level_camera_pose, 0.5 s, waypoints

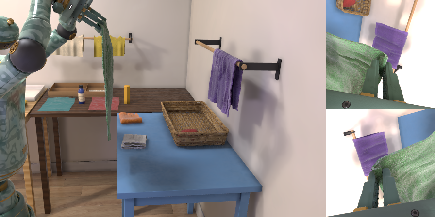R -218 87 1113, 84 53 13, -52 85 -7, 9. L -250 89 1346, 84 53 12, 52 -85 7, 8. Base. Camera 715, 1 33 94, 100 -4 0
R446522528584553513448585493009 L437522587584553512552415507008 B500500500

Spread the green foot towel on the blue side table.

R446522528584553513448585493006 L437522587584553512552415507006 B499449500
